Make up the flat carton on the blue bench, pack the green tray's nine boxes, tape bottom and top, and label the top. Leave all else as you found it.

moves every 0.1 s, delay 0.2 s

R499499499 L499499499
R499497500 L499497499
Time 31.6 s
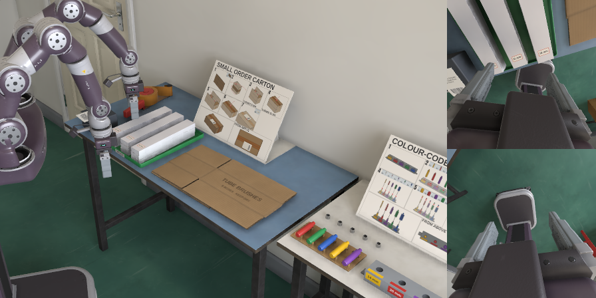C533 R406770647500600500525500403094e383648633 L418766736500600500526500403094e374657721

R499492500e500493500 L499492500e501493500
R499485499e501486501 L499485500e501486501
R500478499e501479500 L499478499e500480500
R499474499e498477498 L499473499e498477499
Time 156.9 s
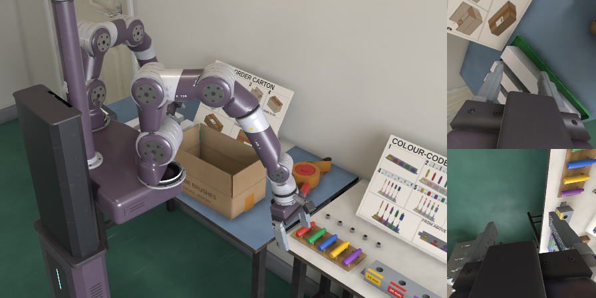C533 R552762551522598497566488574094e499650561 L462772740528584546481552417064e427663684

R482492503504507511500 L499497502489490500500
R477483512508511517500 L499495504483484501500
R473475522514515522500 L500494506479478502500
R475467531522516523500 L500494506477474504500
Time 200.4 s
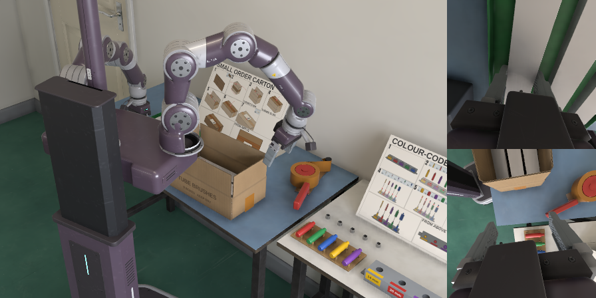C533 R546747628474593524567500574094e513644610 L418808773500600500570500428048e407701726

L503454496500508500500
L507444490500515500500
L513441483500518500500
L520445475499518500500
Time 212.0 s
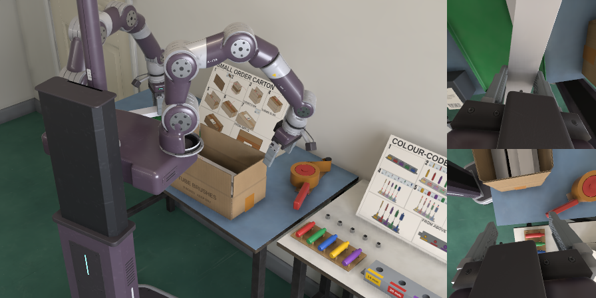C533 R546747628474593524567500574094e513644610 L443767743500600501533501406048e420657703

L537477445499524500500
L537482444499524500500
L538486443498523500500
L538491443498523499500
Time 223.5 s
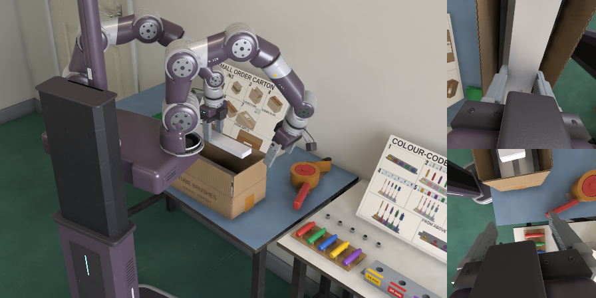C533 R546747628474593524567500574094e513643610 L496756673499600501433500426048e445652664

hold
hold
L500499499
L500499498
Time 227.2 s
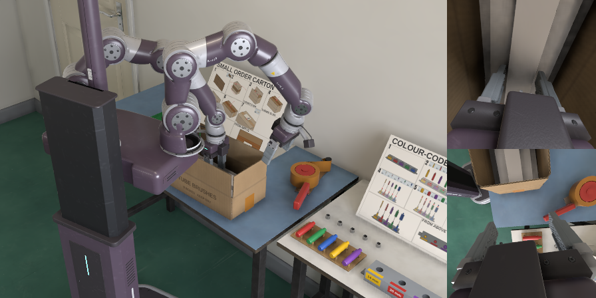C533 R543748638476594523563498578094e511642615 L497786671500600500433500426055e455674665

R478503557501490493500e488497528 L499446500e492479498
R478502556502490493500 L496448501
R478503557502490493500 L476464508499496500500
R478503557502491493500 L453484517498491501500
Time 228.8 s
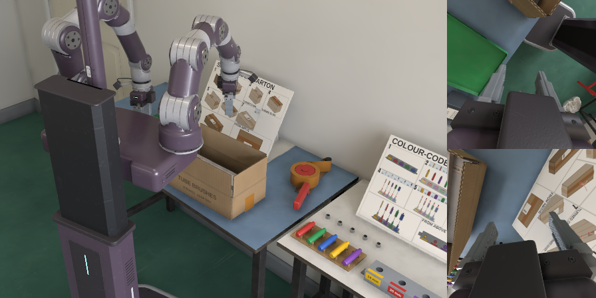C533 R510754728502599516511484598094e492656665 L426756700499599487472488405055e407639679

L442495521497489503500
L446496520497490503500
L465497513
hold
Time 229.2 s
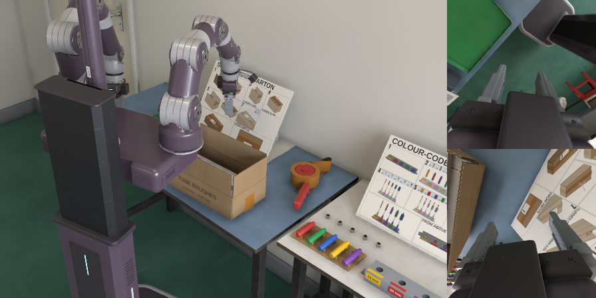C533 R511754728502599517511483598094e492656665 L405754708500599483486483402055e398639683

L498499499501500503500
hold
hold
hold
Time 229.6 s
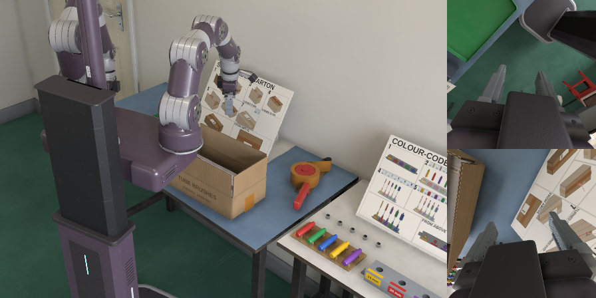C533 R511754728502599517511483598094e492656665 L399754711498598483489482402055e395639685

hold
B500500497
B498500488
B495500475
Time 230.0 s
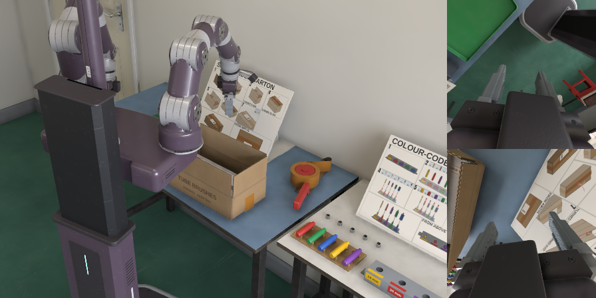C533 R511754728502599517511483598094e492656665 L399754711498598483489483402055e395639685

B493500461
B492499450
B490499440
B488500432
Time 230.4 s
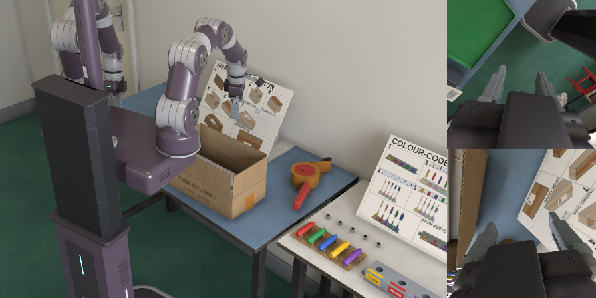C533 R519754718504599517520483597094e494656658 L406754711496598483481483403055e399639685

B487500427
B487500424
B487500424
B487500427
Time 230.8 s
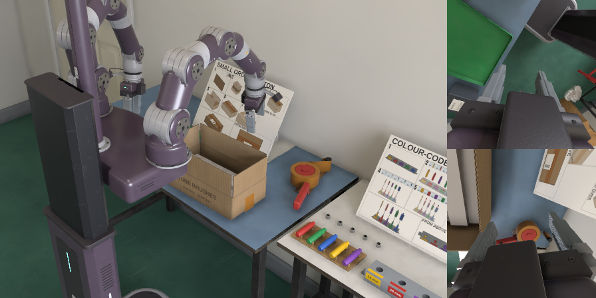C533 R536754688507599516542483589094e499656634 L425754707492598484458483411055e413639684

B488499431
B490499440
B491500449
B493500460
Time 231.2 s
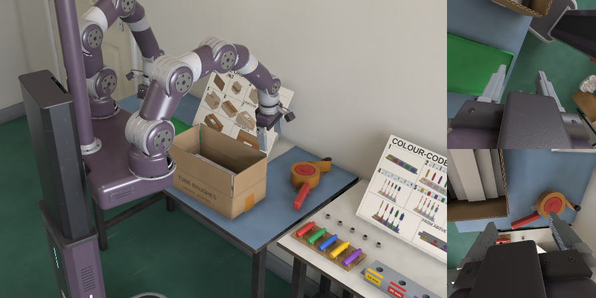C533 R545754662510599514557483580094e498656618 L439754701490598486443483420055e422639681

B496500473
B498500487
hold
R499499500
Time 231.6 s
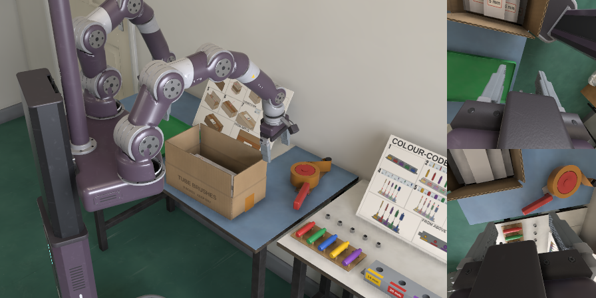C533 R548754646511599513566483573094e496656606 L447754697488598487435483426055e429639678

hold
hold
hold
hold
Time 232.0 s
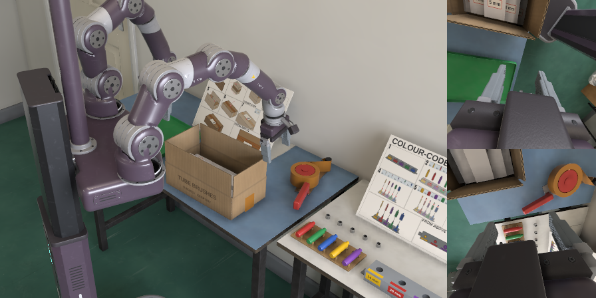C533 R548754647511599513566483573094e496656606 L447754697488598487435483426055e429639678

hold
R496515504501500499500 L502515494499500501539e512508509
R493531509502500498500 L505531489498500501500e524518517
R491534512 L509534488498501501500
R488527514502500499500 L511527486
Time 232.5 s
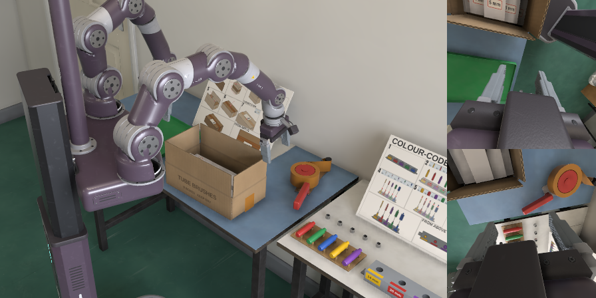C533 R547756647512598513566482573094e496658607 L447757696488598487435482426067e431640680

R483515515 L514515483
R478506516501500499500 L517506480
R476504518 L521504479
R476508519 L523508478
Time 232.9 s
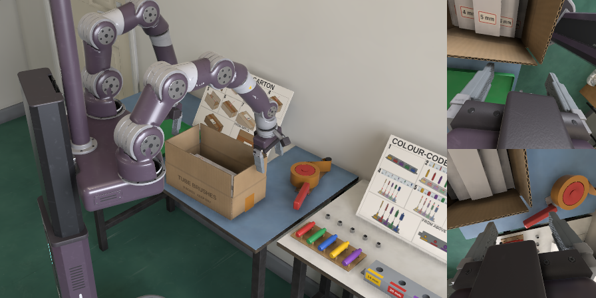C533 R542768654513598515565480573094e496664612 L452768691486598485434479427094e440648683

R478514519 L523514480499500500500
R480520518 L521520481
R483524515 L517524485
R486526511 L512524489
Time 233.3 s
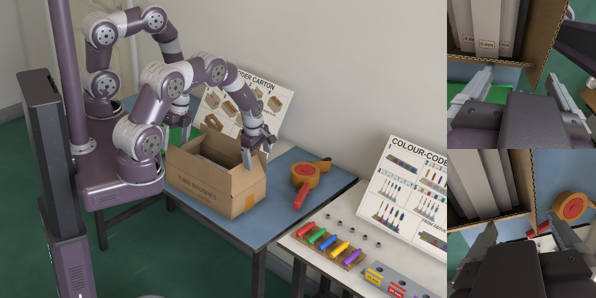C533 R533772662514598515565479573094e491666617 L461772682485598485435479427093e448651678

R490525507 L508524492
R494522503 L503521495
R497513500 L500512497
hold
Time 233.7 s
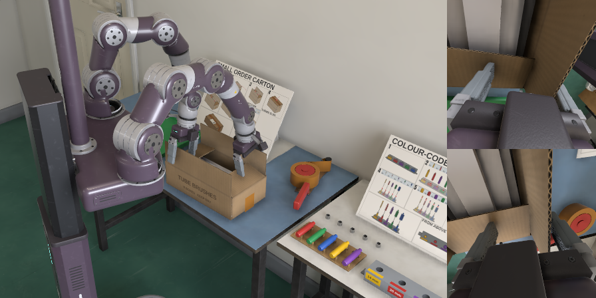C533 R527782667514598515565480573094e490674622 L467783677485598485435479427094e456661677

R499501499 L499500499
hold
R500501500501501500460 L499500498499501500460
R503502503500501497460 L496501495498500501460
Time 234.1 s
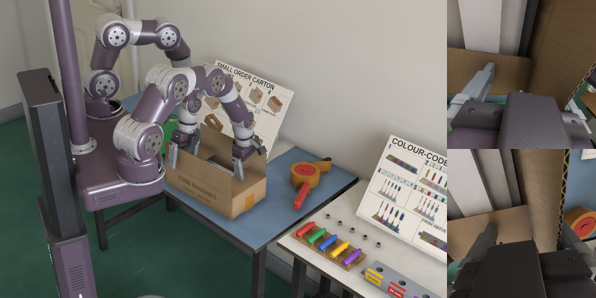C533 R527785667514598515565480573094e490677623 L467786677486598485435480427094e457663677

R507501508499502494460 L492502490497500502460
R508502509499502494465 L491502489497500502460
R507502509499502492500 L491502490496500503460
R504502504502502489500 L495502495495500504481
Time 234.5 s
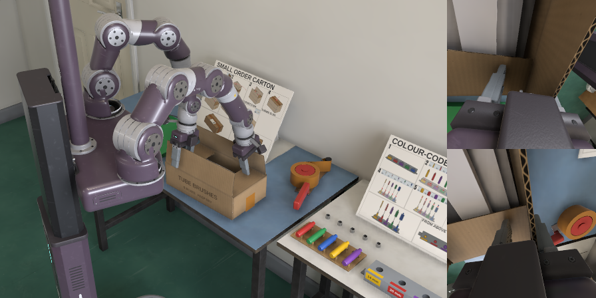C533 R529785670519597514565477572023e489679625 L466786674485597483435478428032e457664676

R502501503505503486500 L497503496492500507500
R500501500507503484500 L497503496490500509500
R497501499508503482500 L497503497490500509500
R496501498508503482500 L497503497490500509500
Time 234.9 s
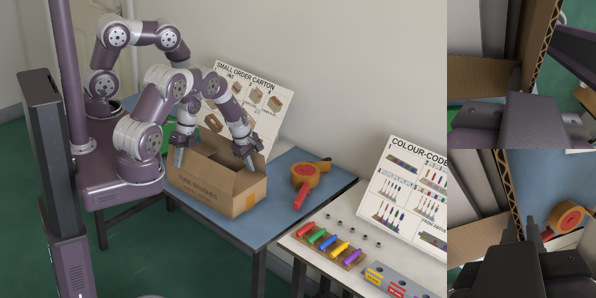C533 R532785672534592517563464569020e483682623 L464786673478595476436468430007e458666679

R496501497507504482500 L497503497490500509500
R496502498504503488500e481523486
Re492511498 L498503498497500503500
hold
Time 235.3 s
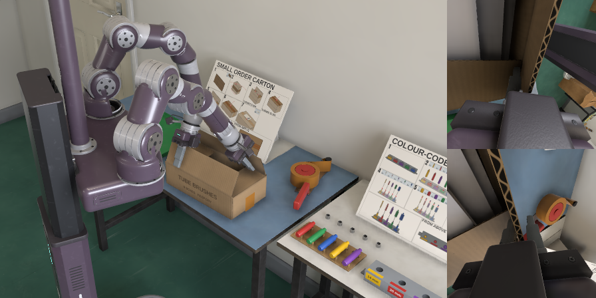C533 R531784672552581526556444561020e475689615 L464786672469588465441453434007e461670683

R498504498498502497500
hold
hold
R491501498498501499510
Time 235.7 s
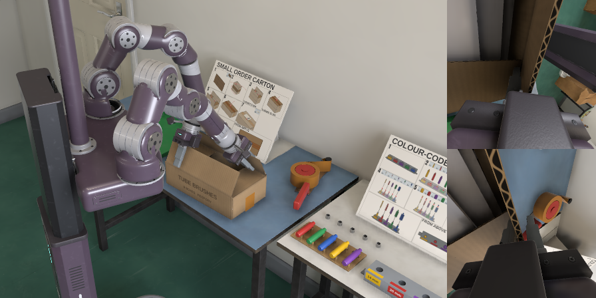C533 R531784672556579527555441560020e473691614 L464786672468587463442451435007e462671683

R484497498497500501500
R478492497496500502500
R474486497496500503500
R470483497496499505500
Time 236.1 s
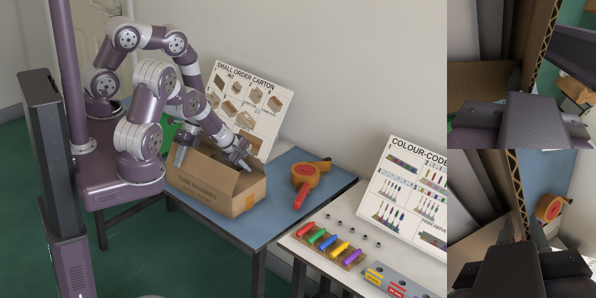C533 R528784672554580526555443561030e472689614 L464786672467587463442450436007e462671683

R469481498495498509500
R471485495492497516500
R474490492490496522500
R480500489490496524500
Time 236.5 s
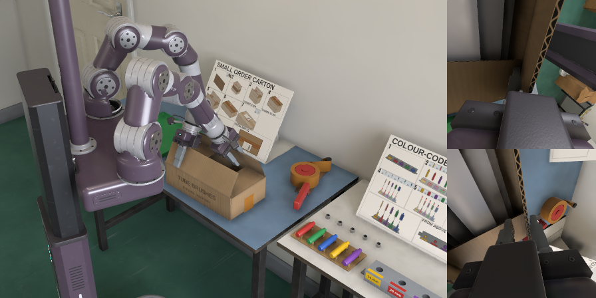C533 R517777672547586522559451565031e469678616 L464786672466587464441450436007e462671683

R484510487491496524500
R487521486488498521500
R490529488485499518500
R495529493487499513500
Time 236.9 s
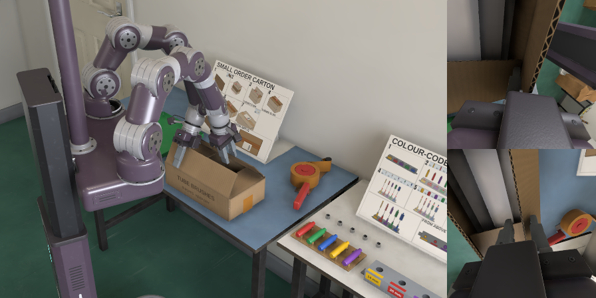C533 R508777668512599511566483573031e480667626 L463786672465587464441450437007e462672683

R500525498491500508500
R502516500495500504500
hold
hold
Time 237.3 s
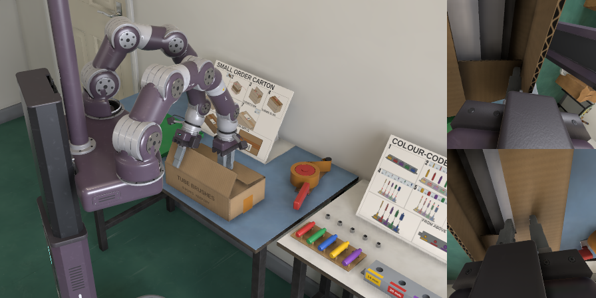C533 R506786666496600496567505574029e484676630 L463786672466587464441450437007e462672683

R502505500500500500471 L500503499499498500521
hold
hold
hold
